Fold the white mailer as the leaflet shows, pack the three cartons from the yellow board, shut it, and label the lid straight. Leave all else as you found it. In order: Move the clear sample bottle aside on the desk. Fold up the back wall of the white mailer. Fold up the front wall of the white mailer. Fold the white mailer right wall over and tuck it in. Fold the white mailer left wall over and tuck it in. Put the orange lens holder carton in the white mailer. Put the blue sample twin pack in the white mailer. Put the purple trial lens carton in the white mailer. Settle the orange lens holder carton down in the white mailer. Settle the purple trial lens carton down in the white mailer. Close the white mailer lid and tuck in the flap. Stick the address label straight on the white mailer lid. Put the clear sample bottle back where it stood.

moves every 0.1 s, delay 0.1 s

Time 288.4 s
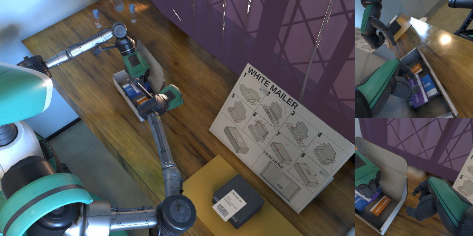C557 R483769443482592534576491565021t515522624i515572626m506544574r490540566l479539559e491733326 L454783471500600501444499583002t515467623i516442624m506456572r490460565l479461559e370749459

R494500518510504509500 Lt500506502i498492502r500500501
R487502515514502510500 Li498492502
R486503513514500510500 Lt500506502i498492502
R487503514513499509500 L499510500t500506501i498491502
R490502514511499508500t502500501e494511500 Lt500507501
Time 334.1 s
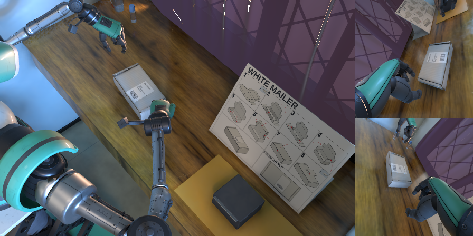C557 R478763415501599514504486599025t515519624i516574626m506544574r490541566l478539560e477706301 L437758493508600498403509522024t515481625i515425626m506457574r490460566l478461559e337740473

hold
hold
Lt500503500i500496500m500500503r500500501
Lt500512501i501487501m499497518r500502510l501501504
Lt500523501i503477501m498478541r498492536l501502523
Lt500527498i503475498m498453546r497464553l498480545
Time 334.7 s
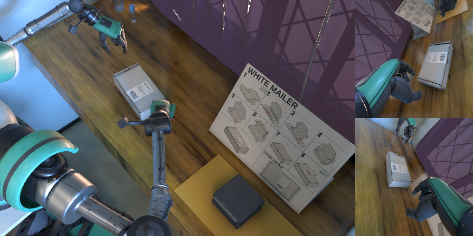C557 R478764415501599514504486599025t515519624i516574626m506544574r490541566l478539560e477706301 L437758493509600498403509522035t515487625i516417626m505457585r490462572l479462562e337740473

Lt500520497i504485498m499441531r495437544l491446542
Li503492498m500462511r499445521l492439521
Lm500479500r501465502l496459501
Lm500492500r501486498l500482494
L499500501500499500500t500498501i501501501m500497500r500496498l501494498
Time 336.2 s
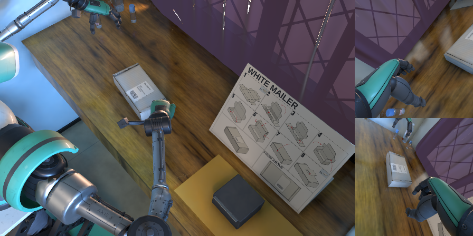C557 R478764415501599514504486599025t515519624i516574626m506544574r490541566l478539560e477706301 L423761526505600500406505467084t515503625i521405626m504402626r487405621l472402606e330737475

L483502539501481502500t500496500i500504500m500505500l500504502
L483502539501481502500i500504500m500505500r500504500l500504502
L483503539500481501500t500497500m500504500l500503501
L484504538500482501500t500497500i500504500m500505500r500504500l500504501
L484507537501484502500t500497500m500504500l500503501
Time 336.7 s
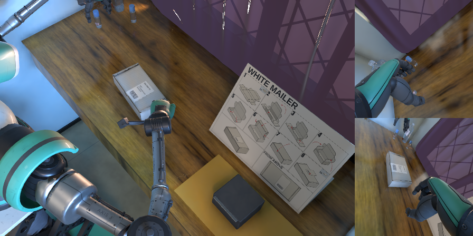C557 R478763415501599514504486599025t515519624i516574626m506544574r490541566l478539560e477706301 L414762546502600500422502437073t515498625i521410626m504409625r487410621l472408608e333733476

L485509536501485502500t500497500i500503500m500504500r500503500
L485511535501487501500t500497500m500502500
L487511532501488501500t500497500
L491508521501492501500t500494500i500503500m500502500
Lt501487500i500507500m500504500
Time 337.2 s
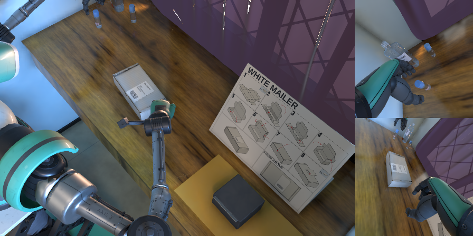C557 R478764415501599514504486599025t515519624i516574626m506544574r490541566l478539560e477706301 L406768564500600499440500420065t515494625i521414626m504414626r487413621l472411609e341727478

L500500501t500501500i500499500m500500499
Lt500503500i500497500m500498500
hold
L500501500t500500499i500501499m500501500r500502500l500502500
L500507500t500497500i500502500
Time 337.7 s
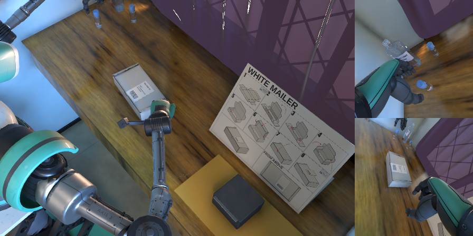C557 R478763415501599514504486599025t515519624i516574626m506544574r490541566l478539560e477706301 L406768565500600500441500419063t515492625i521414626m504414625r487413621l472411609e342726478

L501513500t500500499i500501500
L501517500t500499500i500501500r500503500l500503500
L501517500t500495500i500504500m500501500r500505500l500505500
L501517501t500496500m500504500r500504500l500504500
L502516501i500502500m500501500
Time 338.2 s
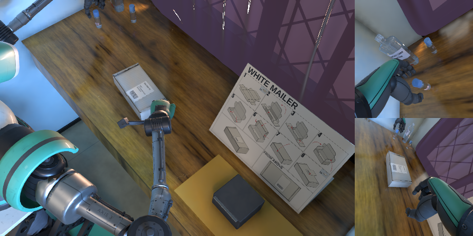C557 R478764415501599514504486599025t515519624i516574626m506544574r490541566l478539560e477706301 L406775565500600500441500419056t515488624i521418625m504416625r488418621l472417609e344728477

L501510500i500501500m500501500
L500504500t500499500i500501500
Lt500495500i500503500m500502500
Lt500498500i500503500m500504500r500503500l500502500
Lt500496500i500505500m500505500r500505500l500505500
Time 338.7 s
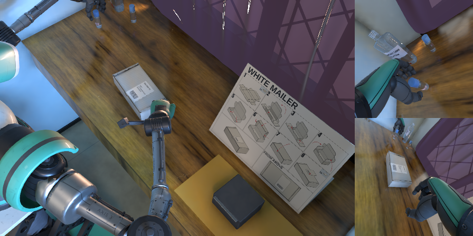C557 R478763415501599514504486599025t515519624i516574626m506544574r490541566l478539560e477706301 L407779566500600500441500419049t515484624i521421625m504418625r488419621l472418609e345729476

Lt500496500i500505500m500505500r500505500
Li500505500m500505500r500505500l500505500
Lt500496500i500505500m500505500r500505500l500505500
Lt500497500i500505500m500505500r500505500l500505500
Lt500496500i500505500m500505500r500505500l500505500
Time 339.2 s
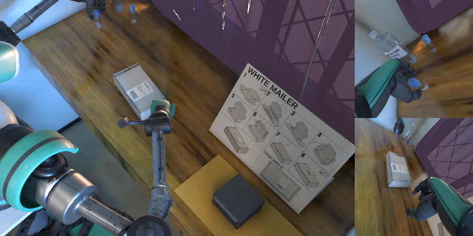C557 R478763415501599514504486599025t515519624i516574626m506544574r490541566l478539560e477706301 L407779566500600500441500419037t515479624i521428625m504426625r488427621l472425609e345729476

Lt500496500i500505500m500505500r500505500l500505500
Lt500496500i500505500m500505500r500505500l500505500
Lt500496500i500505500m500505500r500505500l500505500
Lt500496500i500505500m500505500r500505500l500505500
Lt500496500i500505500m500505500r500505500l500505500
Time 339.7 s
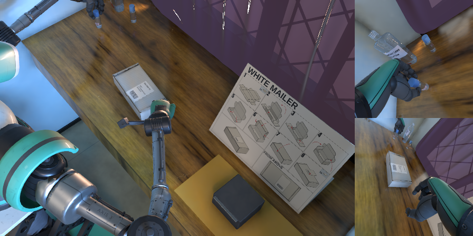C557 R478764415501599514504486599025t515519624i516574626m506544574r490541566l478539560e477706301 L407779566500600500441500419023t515474624i521436625m504434625r488435621l472433609e345729476

Lt500496500i500505500m500505500r500505500l500506500
Lt500501500i500501500m500505500r500505500l501506500
Lt500501500m500505500r500505500l501506500
Lt500496499i500503499m499500500r500505500
Lt500490498i500505499l500502500
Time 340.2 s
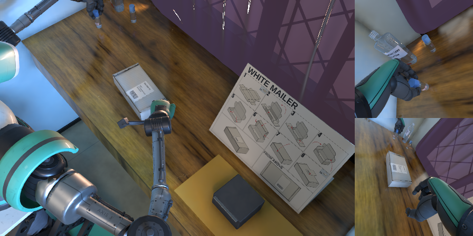C557 R478764415501599514504486599025t515519624i516574626m506544574r490541566l478539560e477706301 L407779566500600500441500419019t515474625i521439626m504440626r488443622l473442609e345729476

Li500505499m500499499
Lt501491498i500506499m500502499
Li500507498
Lt501491498
hold
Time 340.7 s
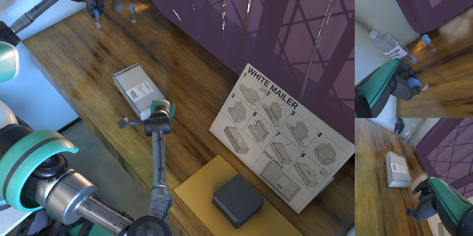C557 R478764415501599514504486599025t515519624i516574626m506544574r490541566l478539560e477706301 L407779566500600500441500419017t515471624i522439626m504439625r488445622l473443609e345729476

hold
L500486499
L500474496t501490498
L500471486500502500500i499507498m501503499
L501480472499503500500t501489497e469511500
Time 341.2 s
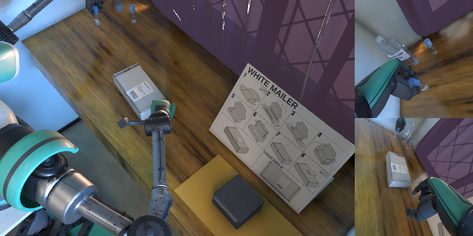C557 R478764415501599514504486599025t515519624i516574626m506544574r490541566l478539560e477706301 L407772565500600501441500419016t515471624i522439626m504439625r488445622l473443609e343728477

L501490458499505500500i499508497e461517497
L502496448499506500500t501488497
L502498444499507500500t501489497
L503498443499507500500
L503498444499506500500
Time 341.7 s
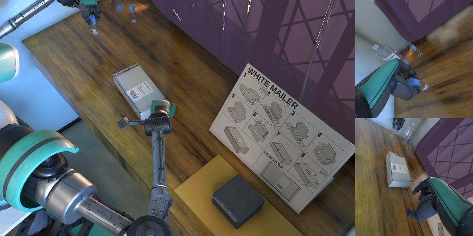C557 R478763415501599514504486599025t515519624i516574626m506544574r490541566l478539560e477706301 L407768541500600501433501426016t515471624i521439626m504439625r488445622l473443609e325736475

L503498444498506500500
L502498444498507500500
L503499443498507500500
L503499444499506500500
L504499445499506500500
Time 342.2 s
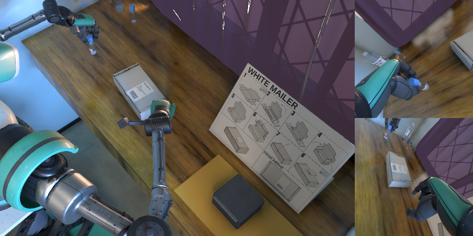C557 R478763415501599514504486599025t515519624i516574626m506544574r490541566l478539560e477706301 L409767512500600501425500434016t515471624i521439626m504439625r488445622l473443609e313740471

L505499445499507500500
L506501446499507500500e495503496
L507502447499507500500
L507503448499507500500
L508504448499507500500
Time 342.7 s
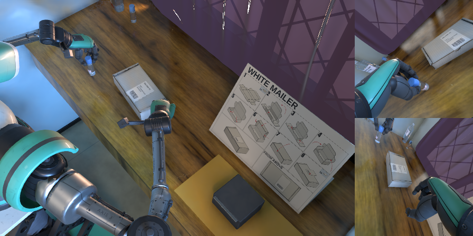C557 R478763415501599514504486599025t515519624i516574626m506544574r490541566l478539560e477706301 L411767484500600501418501443016t515471624i521439626m504439625r488445622l473443609e309743468

L509504449499506500500
L511505449499507500500
L510505450500507500500
L510506452500506500500
L508509458499506500500
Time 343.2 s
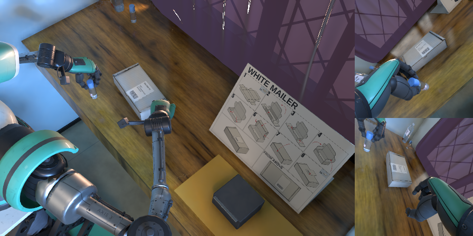C557 R478764415501599514504486599025t515519624i516574626m506544574r490541566l478539560e477706301 L415770458500600501412501453016t515471624i521439626m504439625r488445622l473443609e314749465

L505515474
L502519489
L500514498
L500506500
hold
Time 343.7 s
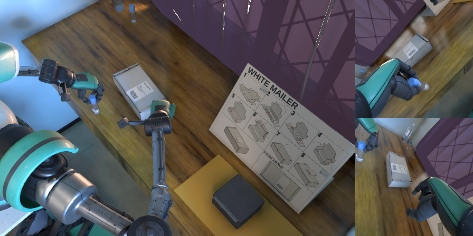C557 R478763415501599514504486599025t515519624i516574626m506544574r490541566l478539560e477706301 L417777449500600500410500456016t515471624i521439626m504439625r488445622l473443609e317754462

hold
hold
hold
L499499501
hold
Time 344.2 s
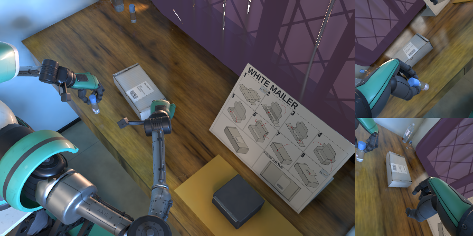C557 R478763415501599514504486599025t515519624i516574626m506544574r490541566l478539560e477706301 L417777449500600500410500457016t515471624i521439626m504439625r488445622l473443609e317754462

hold
hold
L500500500
L500502500t502489497m500504498
L500504500
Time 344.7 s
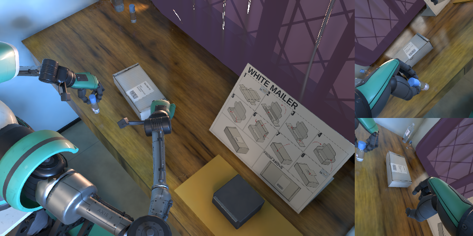C557 R478764415501599514504486599025t515519624i516574626m506544574r490541566l478539560e477706301 L417777449500600500410500457016t515471624i521439626m504439625r488445622l473443609e317754462

L500504500
L500504500
L499504500
L499504500
L500504499
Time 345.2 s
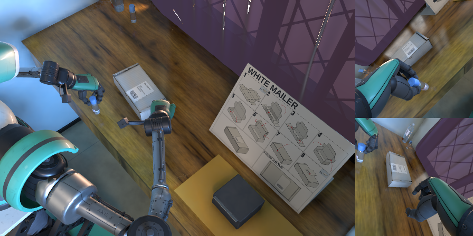C557 R478763415501599514504486599025t515519624i516574626m506544574r490541566l478539560e477706301 L417779449500600500410500457016t516471624i521440626m504440625r488445622l473443609e316754461

L500499500
hold
hold
hold
hold
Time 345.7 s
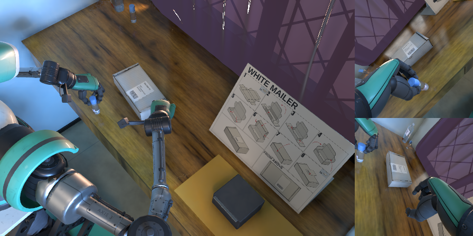C557 R478764415501599514504486599025t515519624i516574626m506544574r490541566l478539560e477706301 L417779449500600500410500456016t516471624i521440625m504440625r488445622l473443609e316754461

hold
Lt500494499i499504499m500501500
Lt499500500i500501500m500501500
Lt500501500i500499500m500499500r500499500l500499500
Lt500501500i500498500m500498500r500498500l500498500
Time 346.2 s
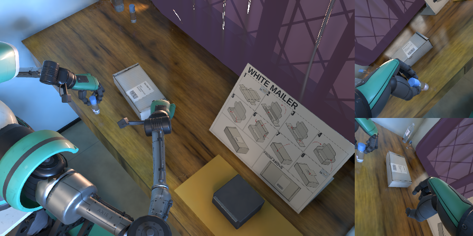C557 R478763415501599514504486599025t515519624i516574626m506544574r490541566l478539560e477706301 L417779449500600500410500456018t516472625i521439626m504439625r488445622l473443609e316754461

Lt500502500i500498500m500497500r500497500l500497500
Lt500503500i500497500m500497500r500496500l500496500
Lt500507500i500491500m500491500r500487500l499489500
Lt500511500i500486500m500487500r500482500l500482500
Lt500508499m500488500
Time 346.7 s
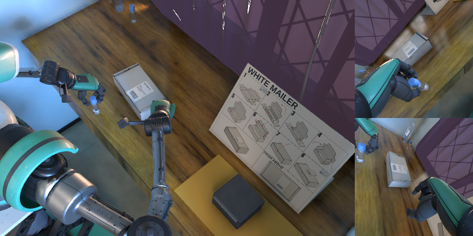C557 R478763415501599514504486599025t515519624i516574626m506544574r490541566l478539560e477706301 L417779449500600500410500457030t516477625i521432626m504432625r488436622l472435610e316754461

Lr500490500l501489500
Lt500501500
hold
hold
hold
L500489499
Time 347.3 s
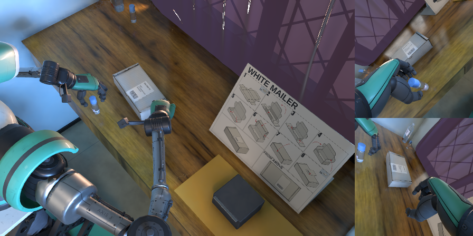C557 R478763415501599514504486599025t515519624i516574626m506544574r490541566l478539560e477706301 L417779449500600500410500457046t515484625i521423626m504423625r488423622l473420610e316754461

L500478499
L500472499
L500472500
L498475504
L495478512
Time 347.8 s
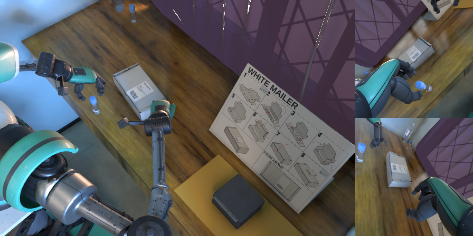C557 R478763415501599514504486599025t515519624i516574626m506544574r490541566l478539560e477706301 L417768449501600500410500457046t515484625i521423626m504423625r488423622l473420610e320753463

L489484523
L484489532
L482493536
L483493535
L489495523
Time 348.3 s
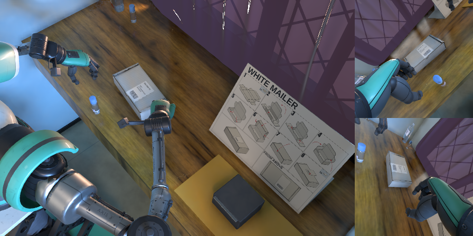C557 R478763415501599514504486599025t515519624i516574626m506544574r490541566l478539560e477706301 L411761463500600500410500457046t515484625i521423626m504423625r488423622l473420610e313747467

hold
hold
hold
hold
hold
